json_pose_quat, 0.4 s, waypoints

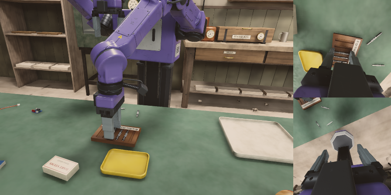R 356 -48 1036, 0 0 -100, 0 -100 0, 94. L 605 100 788, 0 0 -100, -99 -16 0, 49. Camera 1007 351 1096, -86 -31 -40, -35 94 3
{"right": {"position": [0.356, -0.048, 1.036], "rotation": [0.000, -1.000, 0.000, 0.000], "gripper": 0.094}, "left": {"position": [0.605, 0.100, 0.788], "rotation": [0.001, 0.762, -0.648, 0.000], "gripper": 0.049}}

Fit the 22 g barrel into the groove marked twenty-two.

{"right": {"position": [0.355, -0.048, 1.036]}, "left": {"position": [0.605, 0.100, 0.785], "gripper": 0.063}}
